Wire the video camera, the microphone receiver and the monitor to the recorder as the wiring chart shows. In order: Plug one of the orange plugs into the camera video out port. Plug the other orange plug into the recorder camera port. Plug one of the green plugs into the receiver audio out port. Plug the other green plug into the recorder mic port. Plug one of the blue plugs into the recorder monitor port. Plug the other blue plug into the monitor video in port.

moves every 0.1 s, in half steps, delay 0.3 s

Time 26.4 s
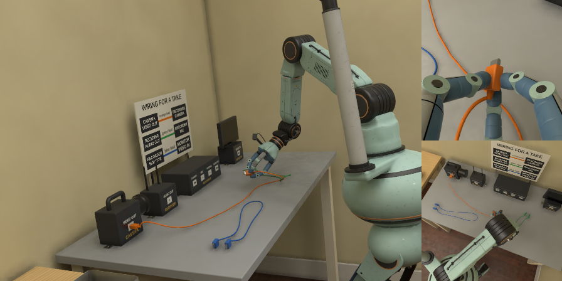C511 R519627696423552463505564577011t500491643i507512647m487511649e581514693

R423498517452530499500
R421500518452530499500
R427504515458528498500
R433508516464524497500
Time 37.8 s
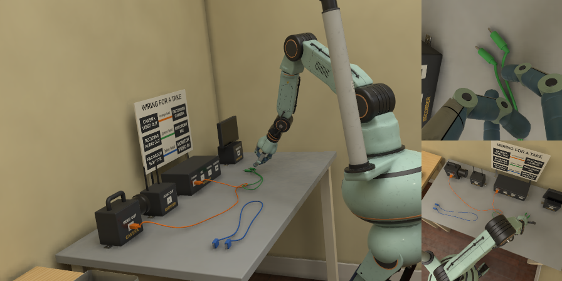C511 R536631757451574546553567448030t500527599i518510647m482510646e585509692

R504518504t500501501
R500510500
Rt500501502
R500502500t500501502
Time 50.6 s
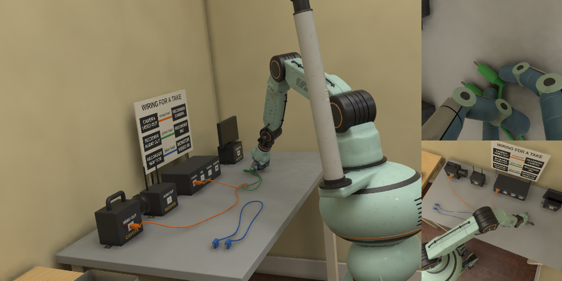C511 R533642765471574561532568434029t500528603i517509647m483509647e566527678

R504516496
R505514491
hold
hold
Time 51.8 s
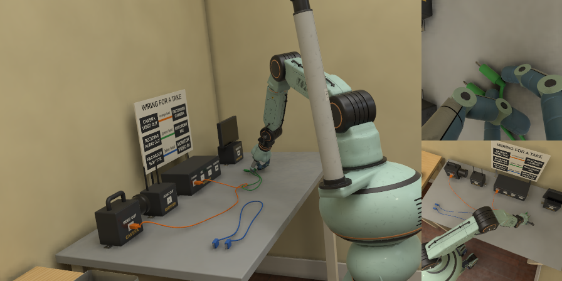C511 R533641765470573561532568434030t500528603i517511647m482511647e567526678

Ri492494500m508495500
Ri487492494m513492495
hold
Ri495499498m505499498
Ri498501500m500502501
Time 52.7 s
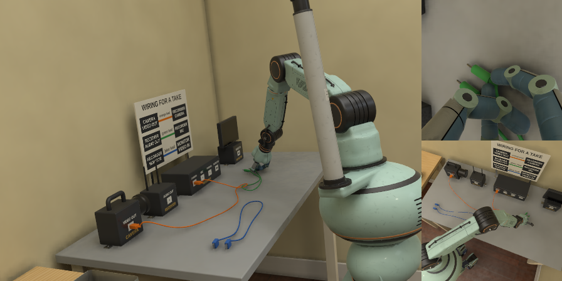C511 R534643764471574560532567433017t500528603i510502644m489502644e566527678

Ri500500501m498498501
Ri501500501m497499501
Rt500501501i503500502m497499502
Ri489494494m513495494
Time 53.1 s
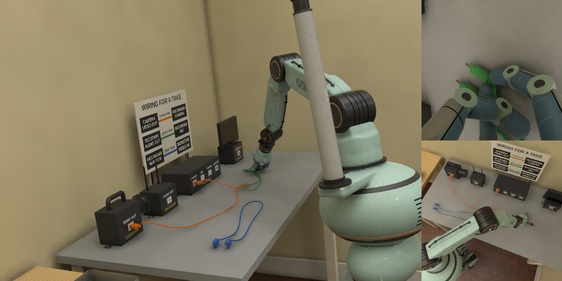C511 R534644764471574560532567433017t500527600i509500645m487500645e566527678

Rt500501502
Rt500500502i489495494m511496495
Rt500500501m507497497
Rt500499498i489503494m513503493
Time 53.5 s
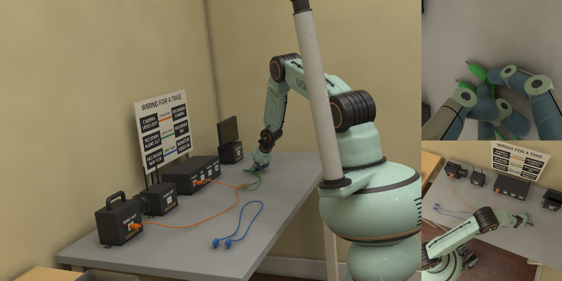C511 R534644764471574560532567433016t500528601i508496644m490496644e566528678

Ri486501492m517501491
Rm516500492
hold
hold
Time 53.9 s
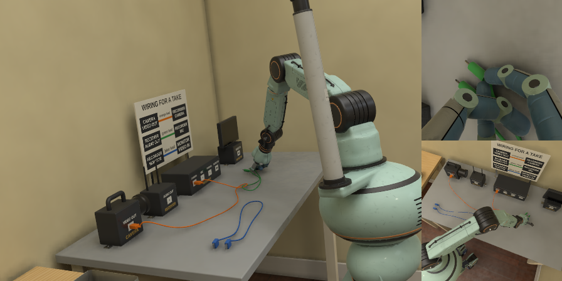C511 R534644764471574560532567433014t500528600i508497643m491498644e566528678

hold
Rt500501501m514498492
hold
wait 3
R500490500
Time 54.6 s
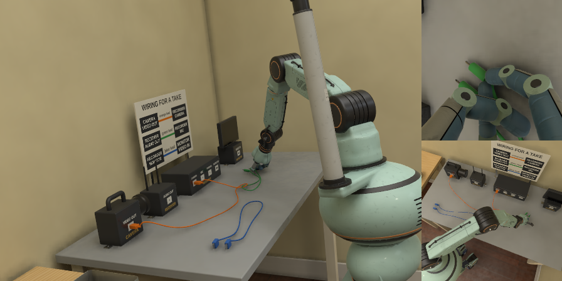C511 R534644764471574560532567433015t500528601i508496643m491498643e566528678

R500478500
R498462502
R496448498
R487446487496500502500
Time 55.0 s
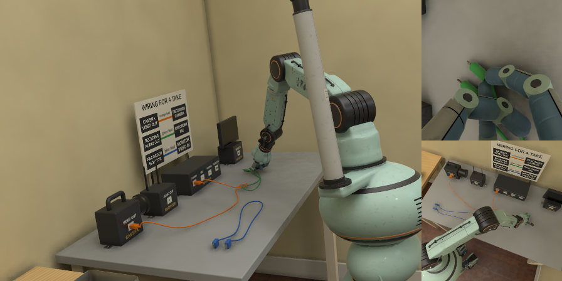C511 R534641764471574560532567433015t500528601i508496643m491498644e567526677

R479452472494498505500
R469466453491494507500
R462476435489492509500
R454486420487492511500
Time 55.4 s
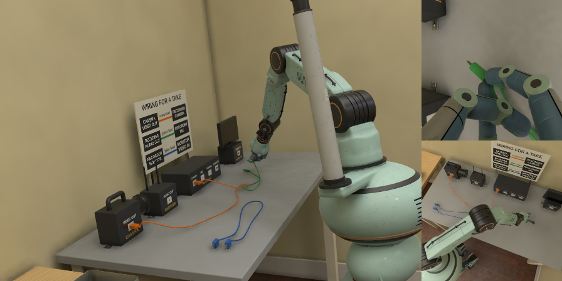C511 R531630761469575559531566432015t500529601i508496643m491498644e567517673

R449492412485490513500
R447496411483490514500
R447496409483490514500
R447494409483490514500
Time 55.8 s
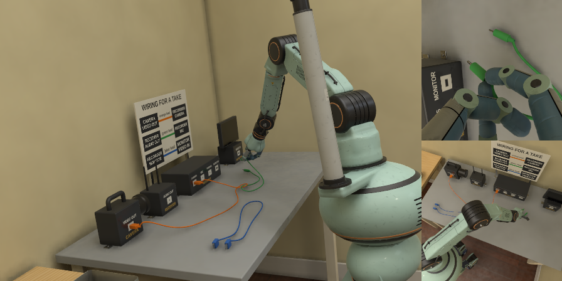C511 R521626745459577550530562428015t500528601i508496643m491498644e565509666

R447494409483488516500
R447494409485488515500
R449496410485490513500
R449494408483490514500
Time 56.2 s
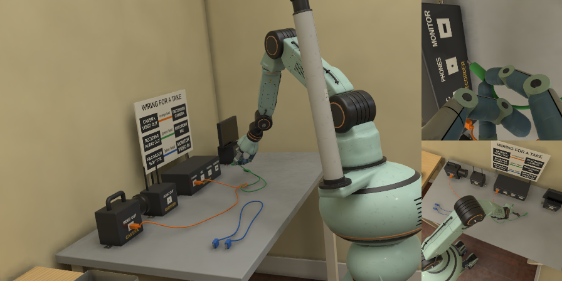C511 R509625725448577537530557423015t500529601i508496643m491498644e562504660

R447494411483488514500
R447496411483488514500
R447494411485490513500
R447494411485490515500
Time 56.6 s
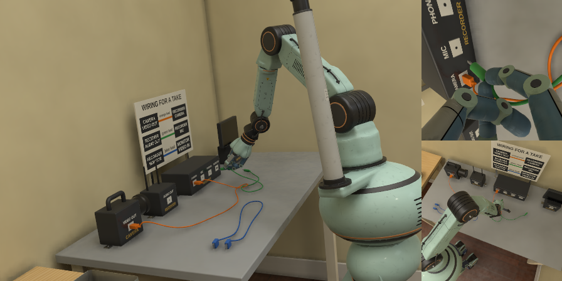C511 R498624705438575524530551420015t500528601i508496643m491498644e558501655

R447494411483490516500
R447496411483488514500
R449494412485488513500
R450496414485490513500
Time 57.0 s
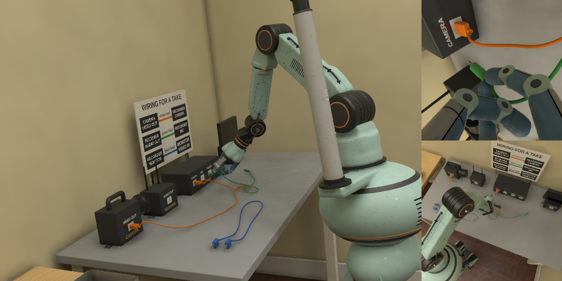C511 R486622684429570511531545416015t500528601i508496643m491498644e553500650

R450498418485490513500
R453502428487492513500
R456508438489492511500
R461516451491492509500
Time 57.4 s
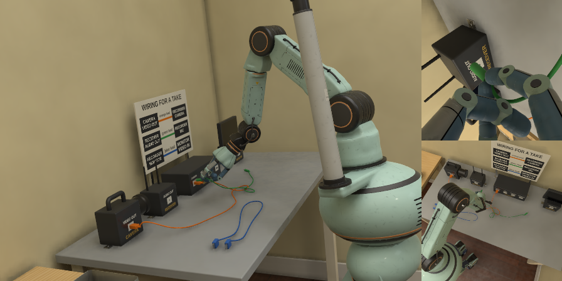C511 R474621665422563498534539414015t500529601i508496643m491498644e546501646

R465522465493494507500
R468530481494498505500
R471536493
R474540502498498502500
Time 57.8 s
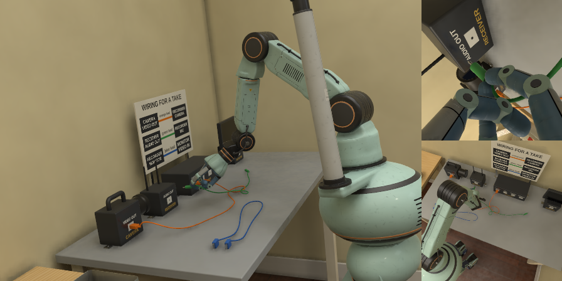C511 R465624654419557489536535413015t500528601i508496643m491498644e539507644

R481538508
R487530509
R490518505
R496508502
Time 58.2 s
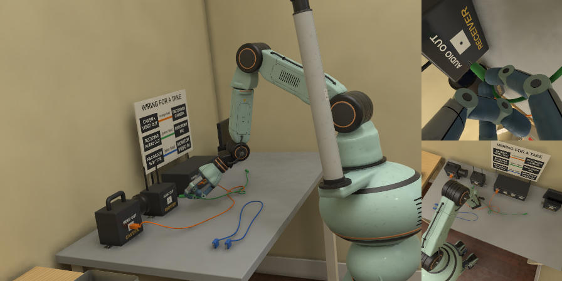C511 R459632653418556487536534413015t500529601i508496643m491498644e534516646

hold
hold
hold
R496500502502500500500
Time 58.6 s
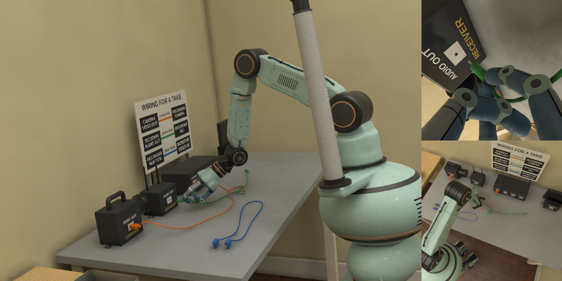C511 R458635654418556488536534413015t500528601i508496643m491498644e532518647

R491500507502496502500
R485500513503492506500
R484500518503492508500
R485500513503494506500
R489500507502494504500
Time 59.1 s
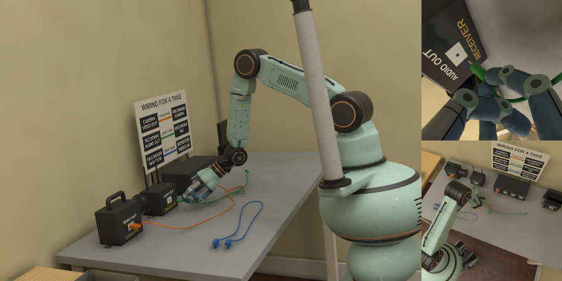C511 R456635655418555487538536414015t500529601i508496643m491498644e532520648

R490500501
R492500497
R489502495
R489502495
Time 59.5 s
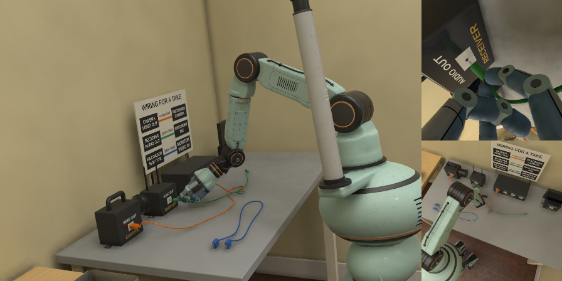C511 R454635658416552483540539417015t500528601i508496643m491498644e532522650

R490500501
R488498505
R487498509
R487498509
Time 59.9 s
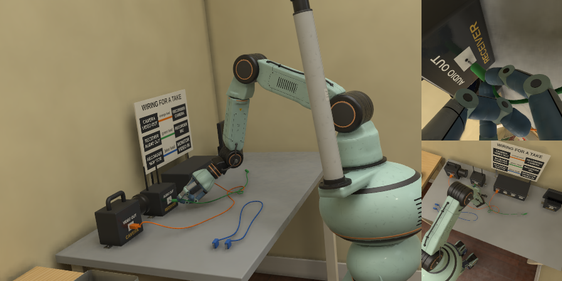C511 R452635656416552483541538417015t500528601i508497643m491499643e531522649

Ri485496491
R486500505t500500501m513493492
hold
Rt500500501m512492492
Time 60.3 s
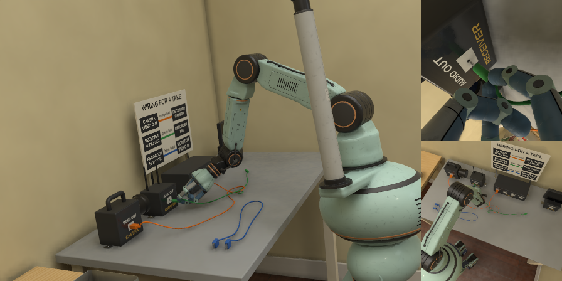C511 R452635657417552483541538417014t500529601i509500644m492502644e531523649

hold
R492500503
R496500500
R500500498
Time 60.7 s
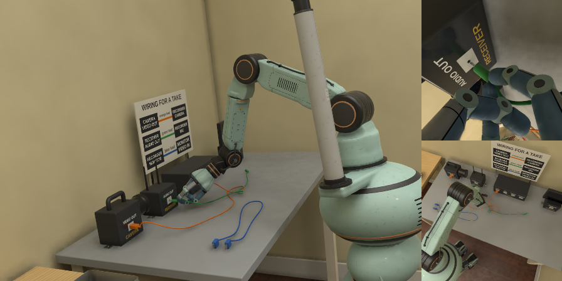C511 R452635657417552483541538417014t500528602i509500644m492502644e531523649

R504500496
R504500500
R502498504
R498498504i487500493
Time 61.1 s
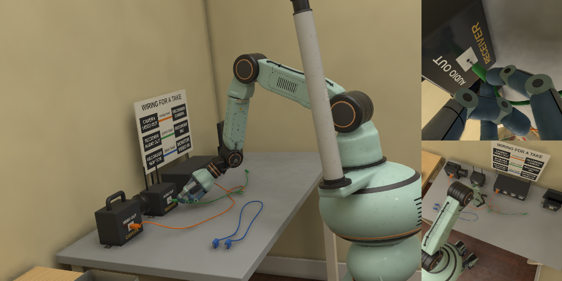C511 R452635657416552483540539417015t500529602i508496642m491499643e531522649

R494498505
R492500505
R490500505i486500493
R486500505t500499498
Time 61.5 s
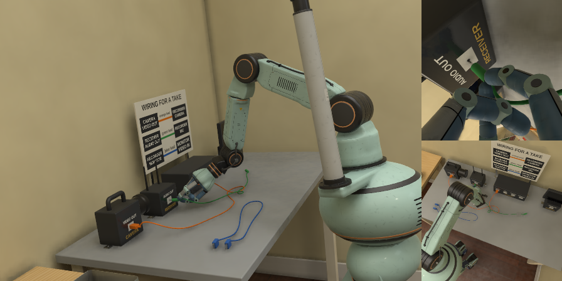C511 R452634657416552483541538417015t500529602i508496642m491499643e532522649

R484500506
hold
hold
hold
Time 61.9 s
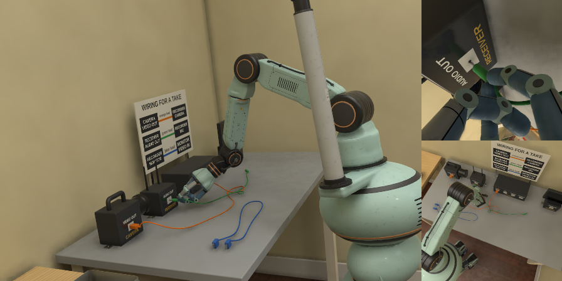C511 R452634658416552483541538417014t500528601i509499643m492502644e532522649

R492500501
R496500498t500501501i487497493
R500502496t500501502
R504502496
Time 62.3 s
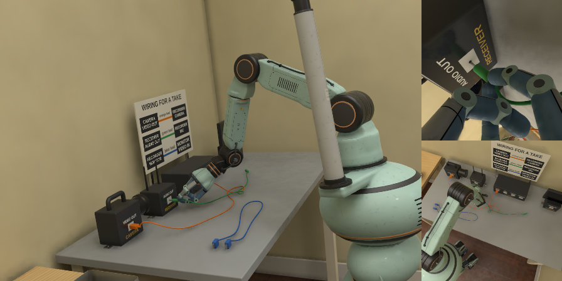C511 R452634658416552483541538417014t500528600i508499643m492501644e532522649

Ri488500494m512495493
hold
R498500500
R494500503
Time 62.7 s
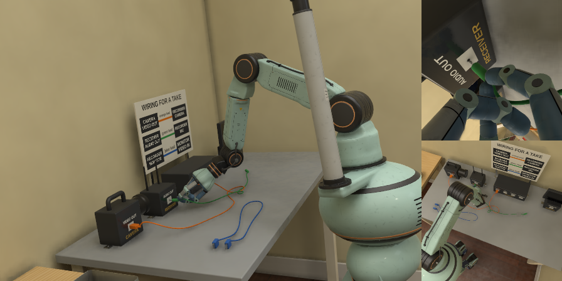C511 R453635657416552483540539417015t500528602i508496642m492499643e532522649

R492500505
R490500505
R488500505
R486500505
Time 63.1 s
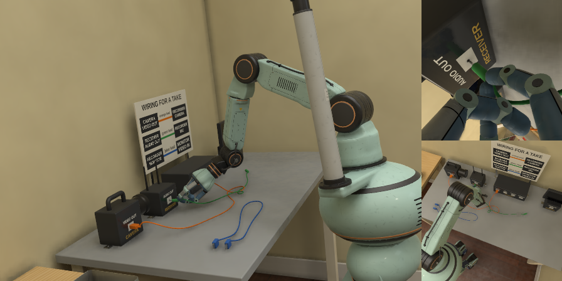C511 R452635658416552483541539417015t500529602i508497642m492500643e532522649

R486500505
Ri487497493
Rm509493494
Rt500499498
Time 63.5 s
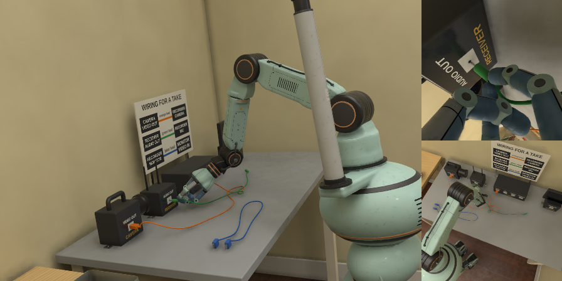C511 R452635658416552483541538417014t500529602i509500643m493502644e531523649

hold
R492500501
R496500500
R502500498
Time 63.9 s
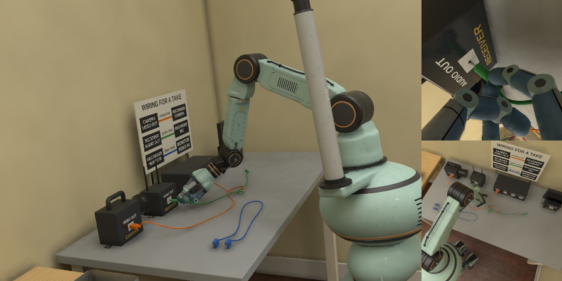C511 R452635658417552483541538417014t500528601i509500643m493503644e531523649

R506500499
R506500501t500501501
R504500504t500501502
R498498504
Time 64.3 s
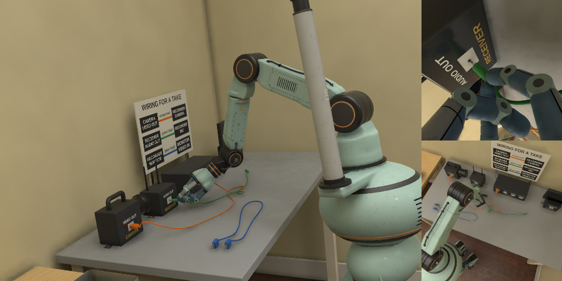C511 R453634658416552483540539417014t500528600i508497642m491499643e532522649

R494500503
R492500503t500499498i489499494m510496494
R492500505
R492500505
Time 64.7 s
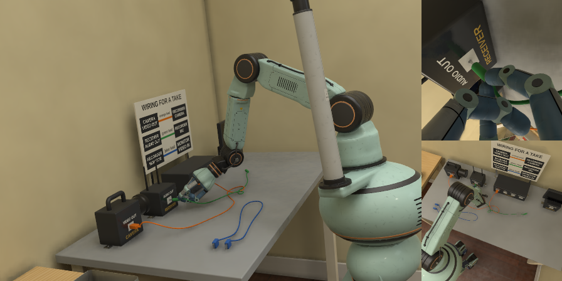C511 R452634658416552483540539417015t500528602i508496642m491499643e532522650

R490500505
hold
hold
Rt500501501
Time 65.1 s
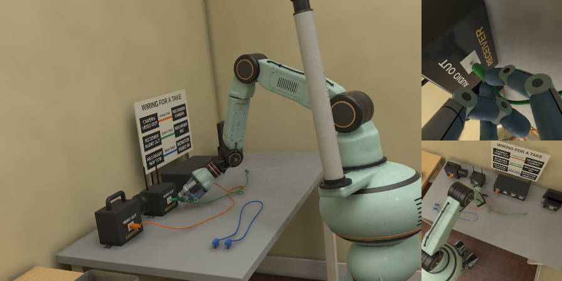C511 R452634659416552483541538417014t500528600i508497642m491500643e532523650

Rt500501502i488498494
R490500503i488498493
R488502499m509494494
R488502497t500499498
R488502497
R490502497
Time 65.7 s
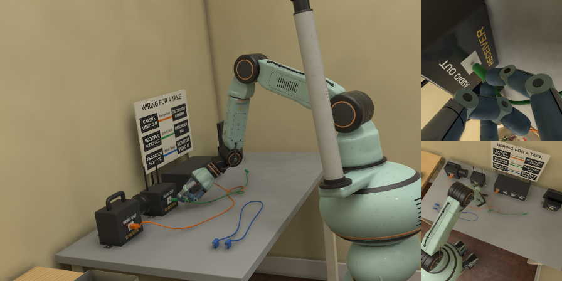C511 R451634659416552483541538417014t500528602i508497642m491500643e531523650

hold
R492500501
hold
hold
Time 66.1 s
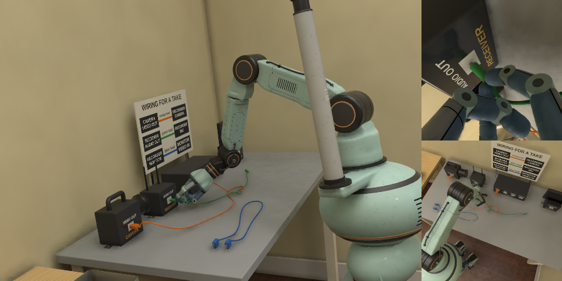C511 R450635658416552483541538417014t500527600i508497641m491498643e531523649

R488500505t500501502
R483498508
R479498510i488497493m509494494
R475498512t500500499
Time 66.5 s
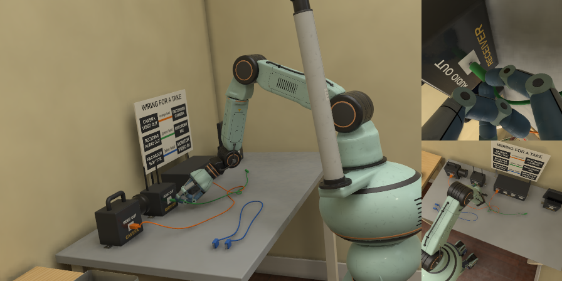C511 R450635658416552483541538417014t500528601i508497641m491499643e531523649

R475500512t500499498
R473498515
hold
hold
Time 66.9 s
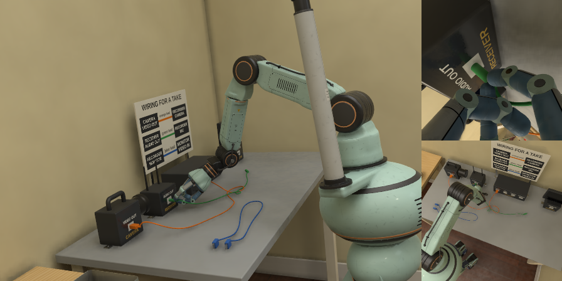C511 R448635659417553483541538417014t500528601i508500642m491502643e530524649

hold
hold
R482502504
R490504499
R495504494
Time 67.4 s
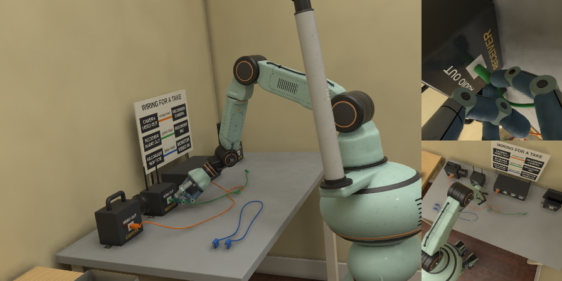C511 R448634659417553483541538417015t500527600i508502642m491504643e530524649

R501504494
R500502496t500500499i487496493
Ri488499494m510496495
R498500500
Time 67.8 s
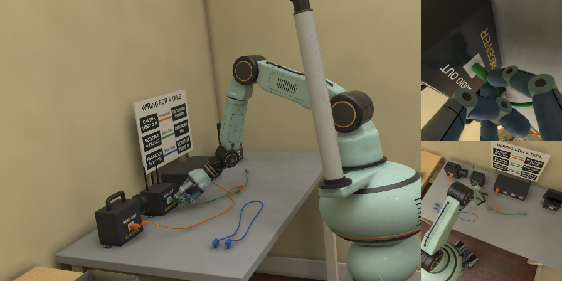C511 R449635658417552483541538417014t500527600i508497641m491499643e530524649

Rt500500501
Ri507504503m493504501
Rt500501502i507504500m493504500
Rt500501502m493504499
Rt500501502i507505500m493506500
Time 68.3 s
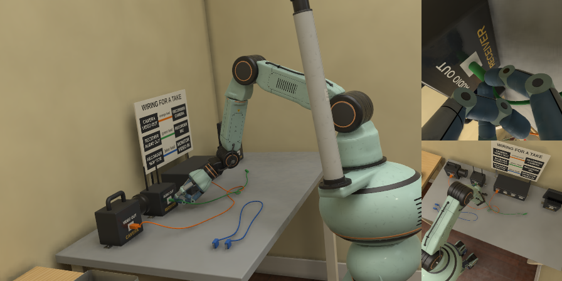C511 R449635658416552483540539417015t500527600i508496641m490497642e530524649

Rt500500501i508509504m494508503
Rt500499498i505509504m497508504
Ri502507504
Rm501503502
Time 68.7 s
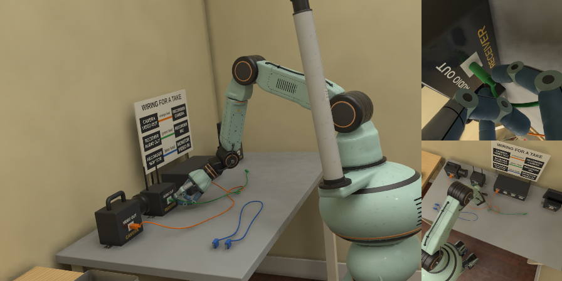C511 R449635658416552483540539417027t500528602i517503643m481504643e530524649

Ri499502501
hold
Rt500501501
Rm501500500
Rt500501502
